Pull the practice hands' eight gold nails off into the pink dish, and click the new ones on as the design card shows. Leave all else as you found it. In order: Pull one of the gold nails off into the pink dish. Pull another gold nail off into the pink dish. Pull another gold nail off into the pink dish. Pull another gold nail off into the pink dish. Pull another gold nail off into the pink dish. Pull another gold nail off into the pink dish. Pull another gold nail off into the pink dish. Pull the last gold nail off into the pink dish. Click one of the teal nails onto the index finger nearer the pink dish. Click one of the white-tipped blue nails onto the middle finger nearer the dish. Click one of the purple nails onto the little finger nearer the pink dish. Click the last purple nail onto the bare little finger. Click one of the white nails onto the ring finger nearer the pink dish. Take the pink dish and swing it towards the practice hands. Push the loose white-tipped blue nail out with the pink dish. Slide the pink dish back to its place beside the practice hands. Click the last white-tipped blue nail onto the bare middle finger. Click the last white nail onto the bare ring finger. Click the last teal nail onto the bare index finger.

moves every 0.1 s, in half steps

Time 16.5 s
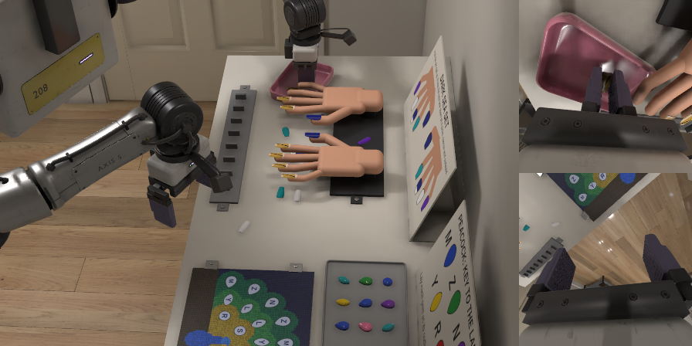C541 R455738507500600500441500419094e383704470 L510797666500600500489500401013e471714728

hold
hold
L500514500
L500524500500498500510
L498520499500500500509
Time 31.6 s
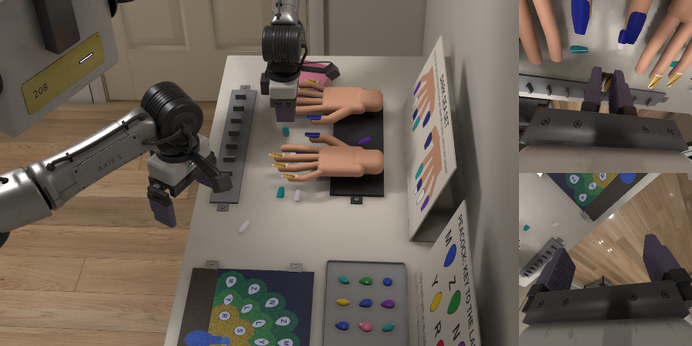C541 R455738507500600500441500419094e383704470 L497783618500600500490500401014e500716694

L516500611
L517500610
L519500610
L518500612
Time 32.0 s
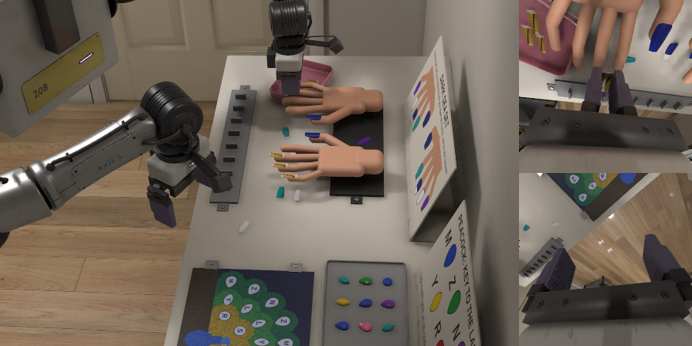C541 R455738507500600500441500419094e383704470 L500783638500600500489500401014e485715716

L516502611
L517502610
L518504608e417496559
L518510608e420498549
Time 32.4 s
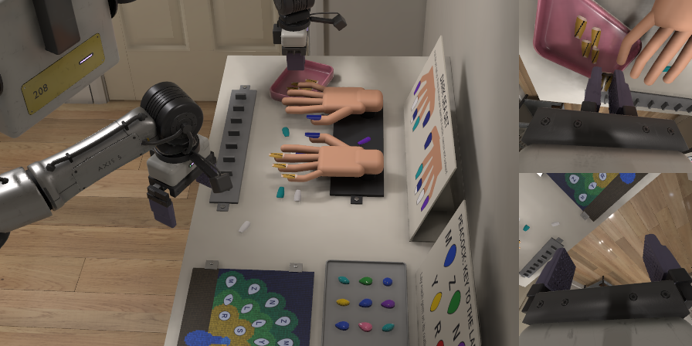C541 R455738507500600500441500419094e383705470 L504784664500600500489500401014e467713730

L513530590e441500532
L510556560e480498510
L507566528e506500496
L503554508e515504492
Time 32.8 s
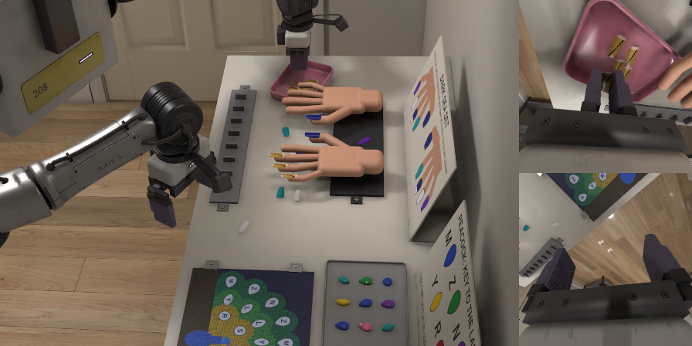C541 R455738507500600500441500419094e383704470 L506794675500600500489500401014e461713734

L499530502
L500512500
L500502500
hold
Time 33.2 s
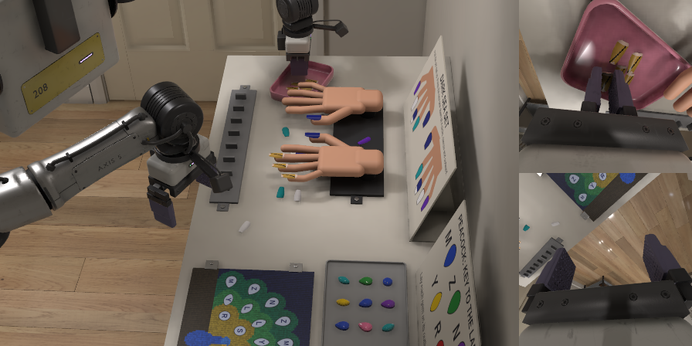C541 R455738507500600500441500419094e383704470 L506797675500600500489500401014e462714733

hold
hold
L500514500
L500526500500500500510
L500520500500500500508
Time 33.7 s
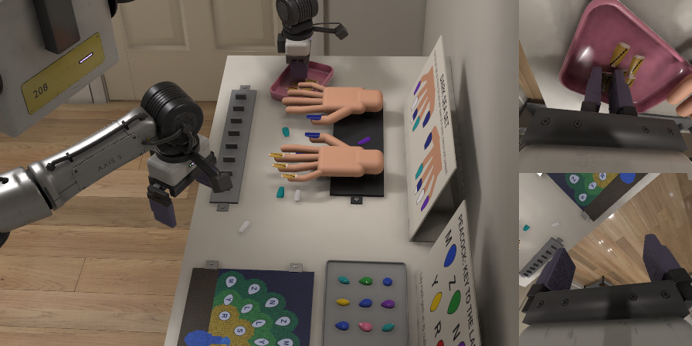C541 R455738507500600500441500419094e383704470 L506800675500600500489500401014e464714733

L500508500
hold
L500500500
hold
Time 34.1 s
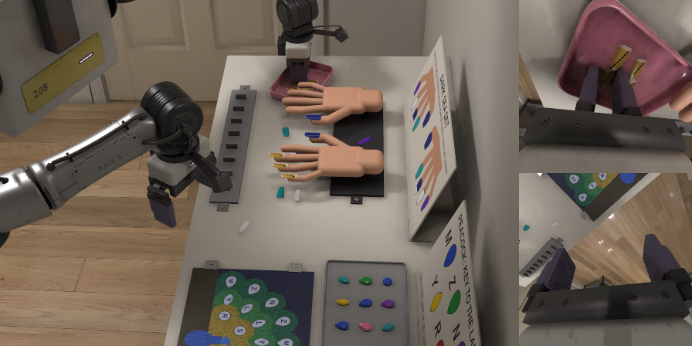C541 R455738507500600500441500419094e383704470 L506801675500600500490500401022e464714732

L500496500
L500480500
L499458497
L499432488
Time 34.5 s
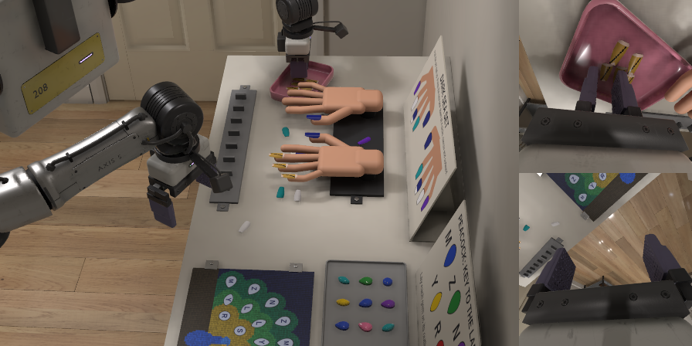C541 R455738507500600500441500419094e383704470 L506796675500600500490500401022e462713734

L497418474
L490436445
L483464413
L481486394
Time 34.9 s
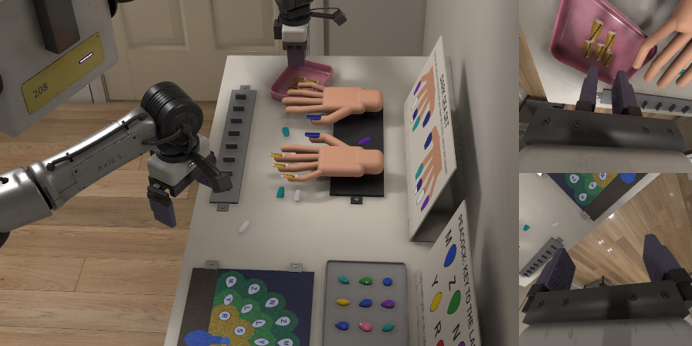C541 R455738507500600500441500419094e383704470 L504784664500600500490500401022e465713732

L480496391
L479500393
L479500393
L480500391e583506417
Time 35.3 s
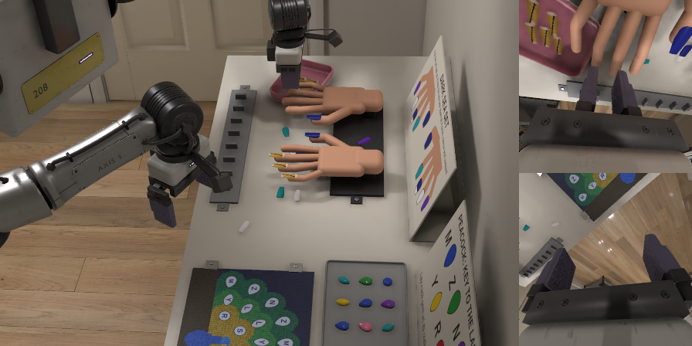C541 R455738507500600500441500419094e383704470 L501783645500600500490500401022e482715719

L480500391e581498407
L482498392e573498404
L481500394
L479502393
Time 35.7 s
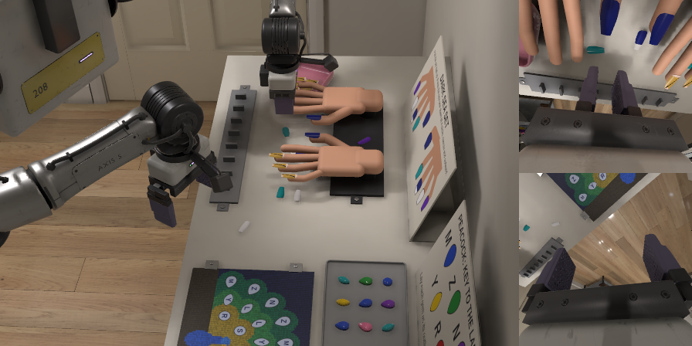C541 R455738507500600500441500419094e383704470 L496783620500600500490500401022e498715698

L479502393
L480504400
L483510413e531504404
L488524435
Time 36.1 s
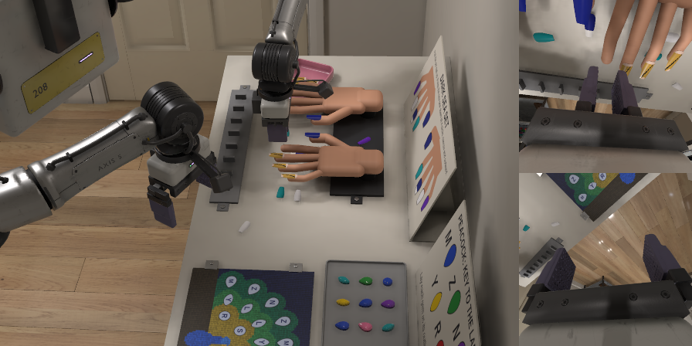C541 R455738507500600500441500419094e383704470 L492784599500600500490500401022e507717677

L493534459
L495534482
L498528495
hold
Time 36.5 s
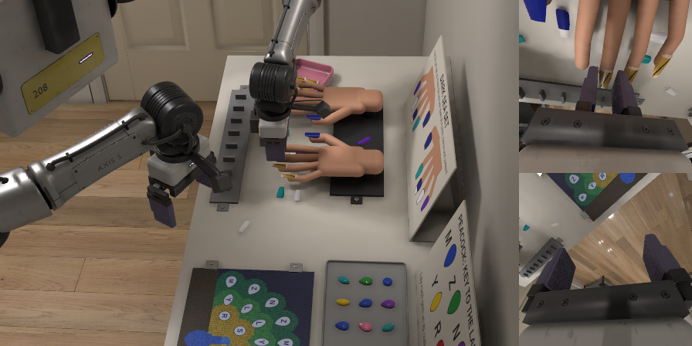C541 R455738507500600500441500419094e383704470 L491791593500600500490500401022e508721670

hold
hold
hold
L500502500500502500478
hold
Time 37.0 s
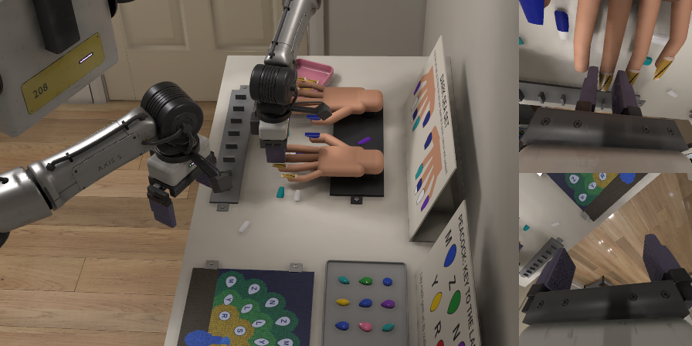C541 R455738507500600500441500419094e383704470 L491791593500600500489500401022e508721670

L500500500500500500500
hold
hold
hold
hold
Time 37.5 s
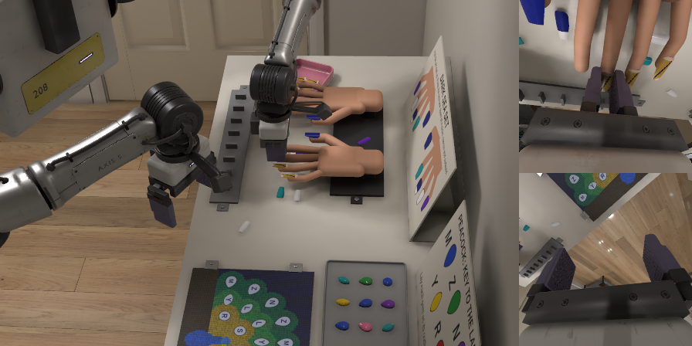C541 R455738507500600500441500419094e383704470 L491791593500600500489500401015e508721670

L500496500
L501488503
L502470510
L506456525
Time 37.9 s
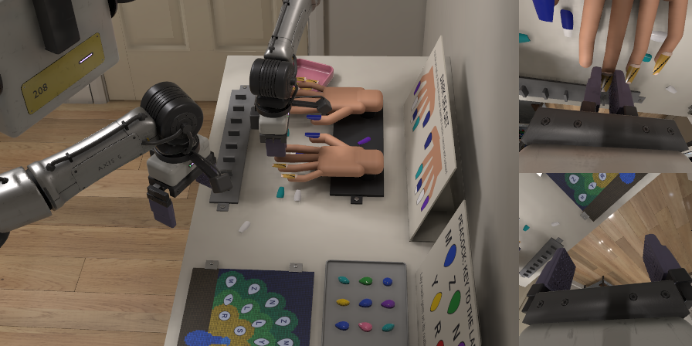C541 R455738507500600500441500419094e383704470 L491787595500600500489500401015e508720671

L516462556
L523480588
L526494605
L527498608
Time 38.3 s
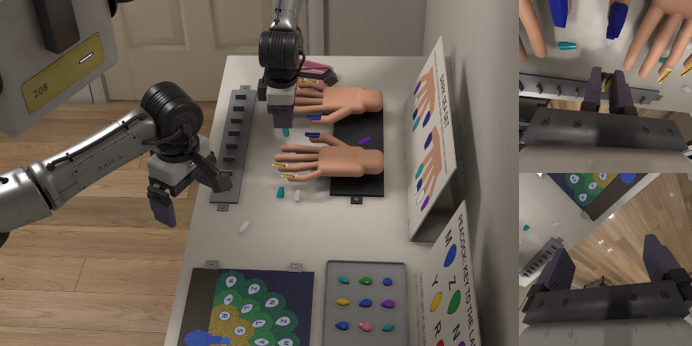C541 R455738507500600500441500419094e383704470 L496783613500600500489500401015e502717689

L527500608
L527502608
L527502608
L528500606
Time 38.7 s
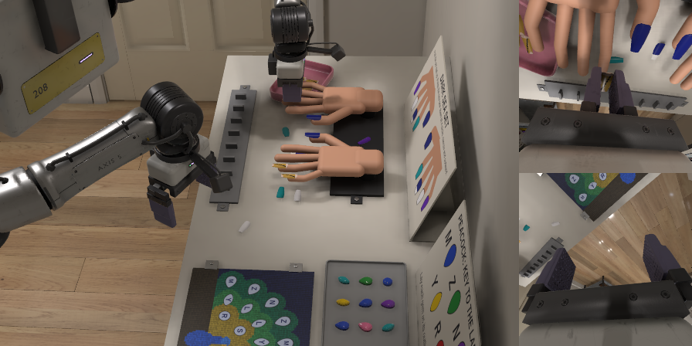C541 R455738507500600500441500419094e383704470 L502783635500600500489500401015e490716710

L528500606
L528500606
L528500606
L528502606
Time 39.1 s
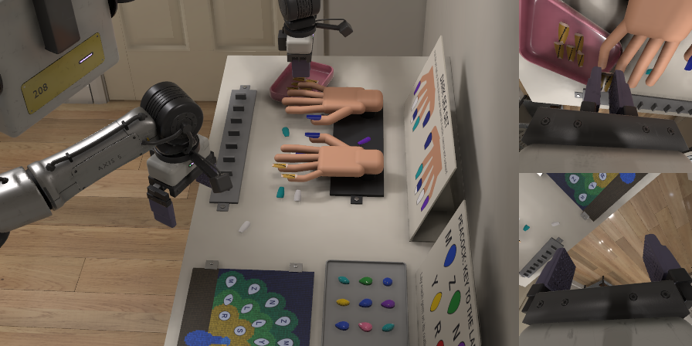C541 R455738507500600500441500419094e383704470 L507783657500600500489500401015e474714726

Re500498500 L527510603e431500547
L525522598e444502536
L518544570e470504517
L510562540
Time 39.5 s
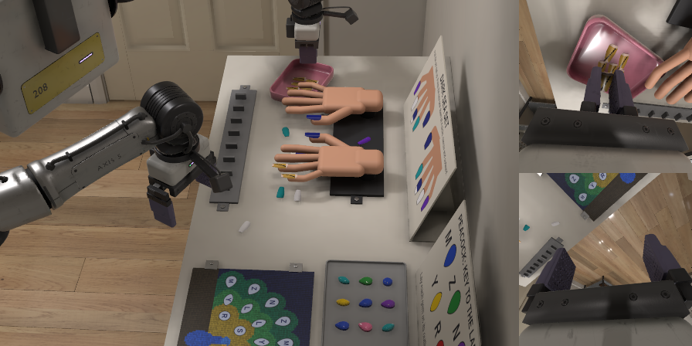C541 R455738507500600500441500419094e383704470 L512790675500600500489500401015e463714733

L504558515
L503542504
L500522500
hold
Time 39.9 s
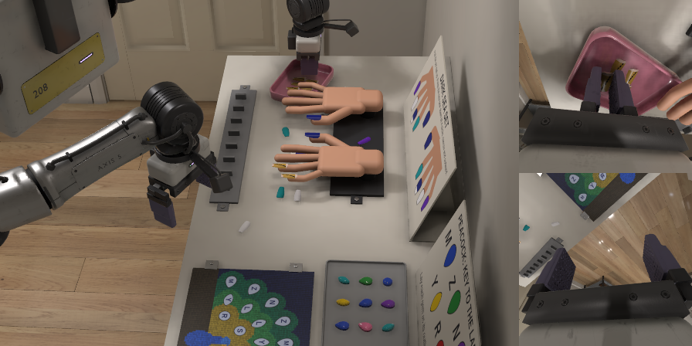C541 R455738507500600500441500419094e383704470 L512797676500600500489500401015e466714732

hold
hold
L500512500
L500524500500500500510
L500520500500500500506
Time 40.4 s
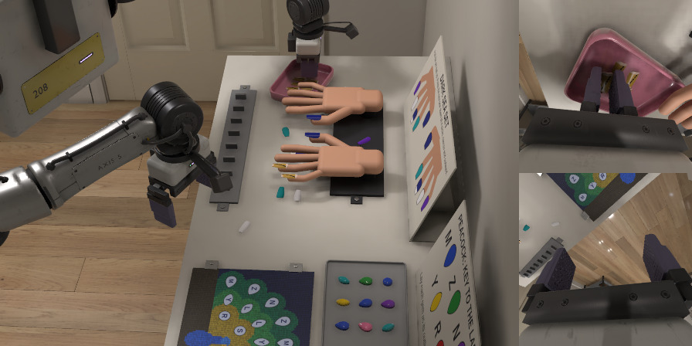C541 R455738507500600500441500419094e383704470 L512800675500600500489500401015e467714731

L500508500
hold
hold
hold
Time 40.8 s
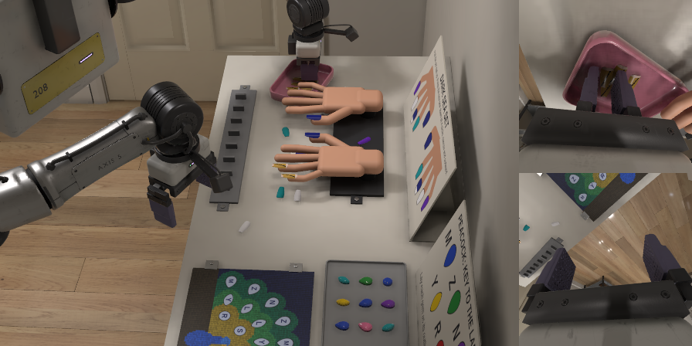C541 R455738507500600500441500419094e383704470 L512801675500600500489500401021e467714731

L500496500
L500478500
L499454497
L496428485
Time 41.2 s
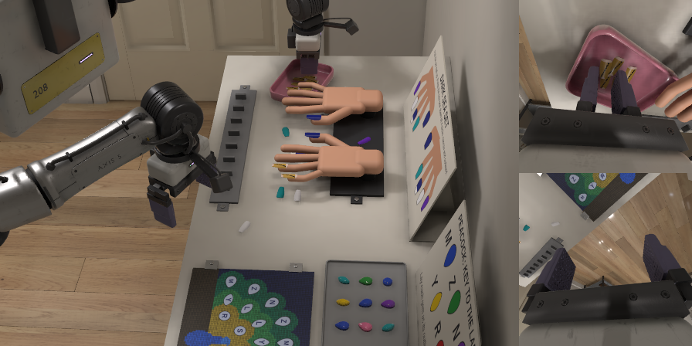C541 R455738507500600500441500419094e383704470 L512794675500600500489500401021e465714732

L492414465
L486436431
L481468403
L476492385
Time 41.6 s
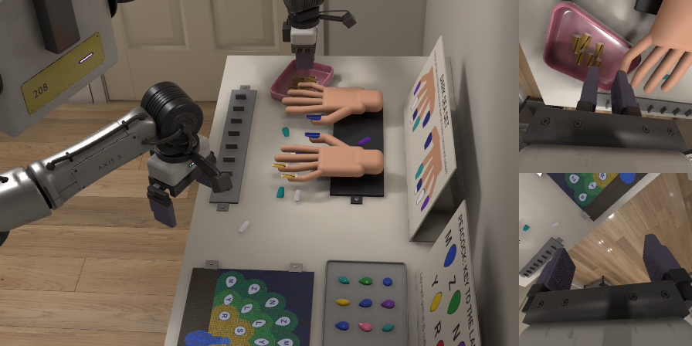C541 R455738507500600500441500419094e383704470 L509783663500600500489500401021e469713730

L475498383
L474500386
L474500386e582504419
L475500384e581502407
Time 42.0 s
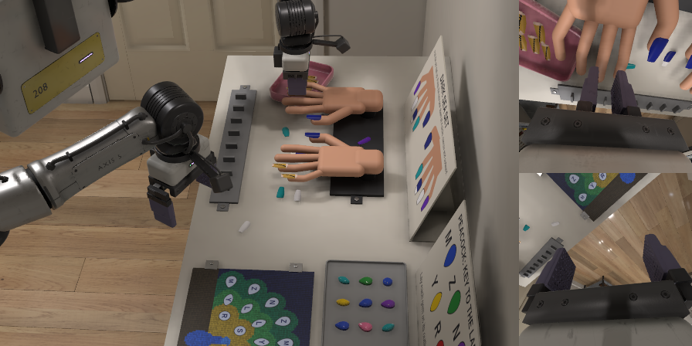C541 R455738507500600500441500419094e383704470 L503783636500600500489500401021e485715715

L476498385e575498405
L476500387
L474500386
L475502384
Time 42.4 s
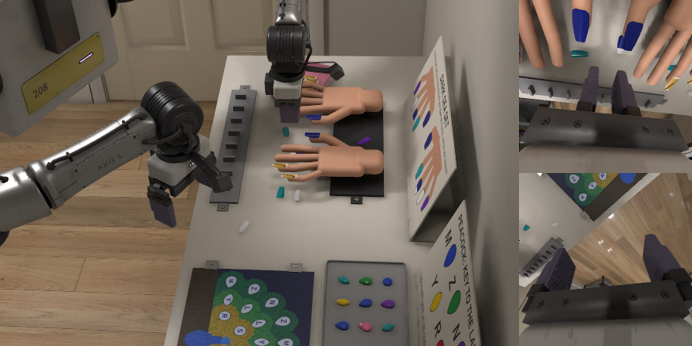C541 R455738507500600500441500419094e383704470 L498783612500600500489500401021e500715694

L474500386e546504387
L476502391e537500387
L478508401
L483522424
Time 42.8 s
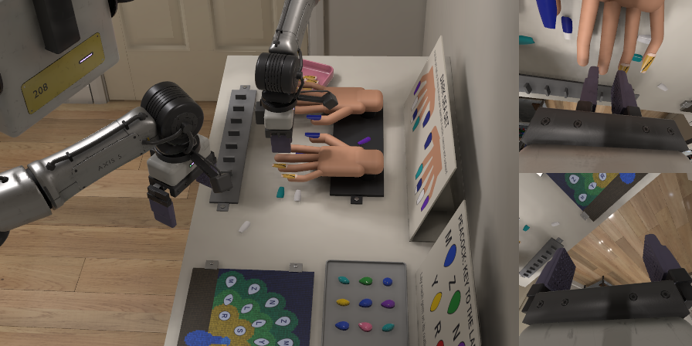C541 R455738507500600500441500419094e383704470 L493784590500600500489500401021e508717670

L488536450
L495538478
L499530493
L500518500
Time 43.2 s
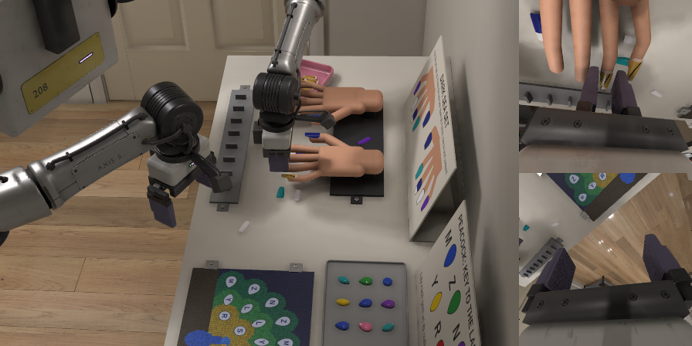C541 R455738507500600500441500419094e383704470 L492791586500600500489500401021e509721662

hold
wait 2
L502500501500500500479
hold
L500500500
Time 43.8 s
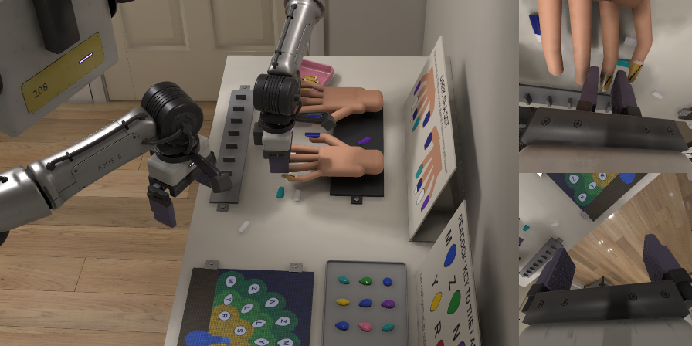C541 R455738507500600500441500419094e383704470 L493792586500600500489500401018e509721662

hold
hold
hold
L500498500
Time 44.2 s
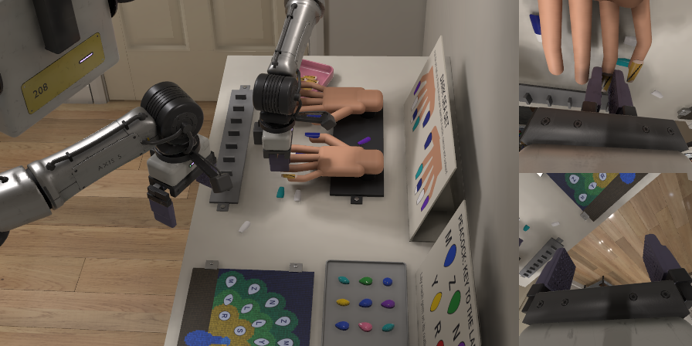C541 R455738507500600500441500419094e383704470 L493791586500600500489500401013e509721662

L500492500
L500478504
L504460515
L510458540
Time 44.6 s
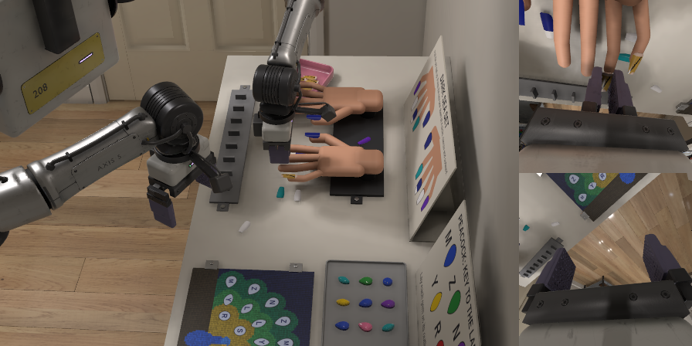C541 R455738507500600500441500419094e383704470 L493787587500600500489500401013e509719664

L515472576
L521488601e476484604
L524496610e466486615
L524498609e458490613
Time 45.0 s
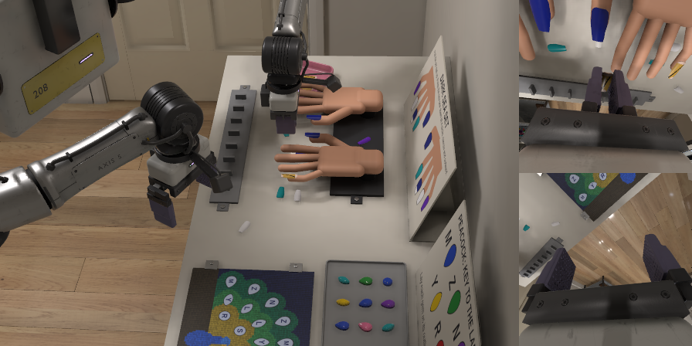C541 R455738507500600500441500419094e383704470 L497783608500600500489500401013e505716684

L523500608e450494611
L523502608e444494606
L522502609
L524500609
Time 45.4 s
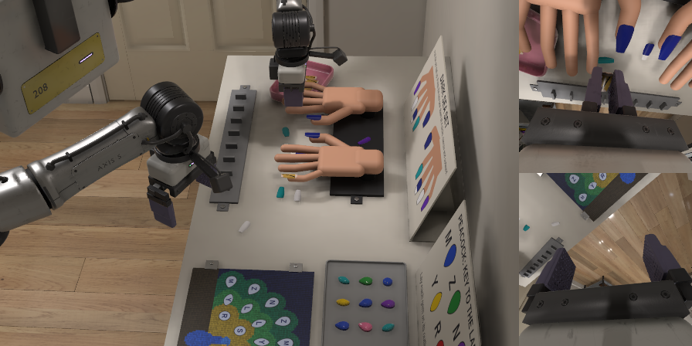C541 R455738507500600500441500419094e383704470 L502783631500600500489500401013e493715706

L524500609
L524500609
L524500609
L523504608
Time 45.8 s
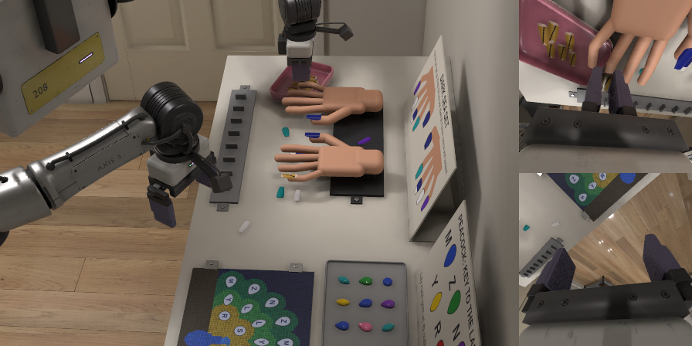C541 R455738507500600500441500419094e383704470 L507783653500600500489500401013e477714723

L522512605
L518532588
L513556557
L507564528
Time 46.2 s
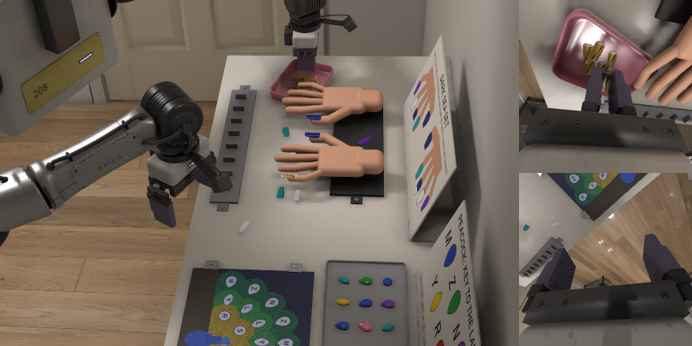C541 R455738507500600500441500419094e383704470 L510791669500600500489500401013e467713731

L503552508
L500530500
L500514500
hold
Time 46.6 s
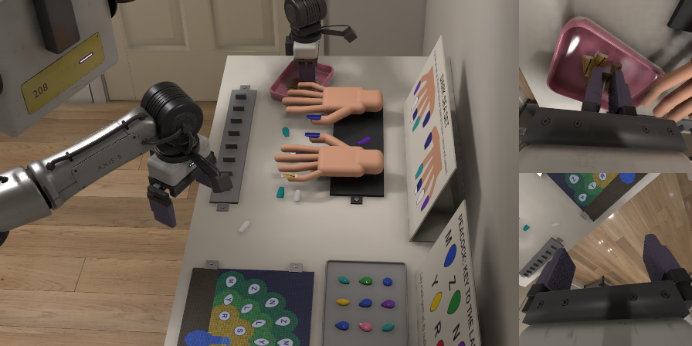C541 R455738507500600500441500419094e383704470 L511797669500600500489500401013e469714729

hold
hold
L500512500
L500524500500500500510
L498520499500500500506
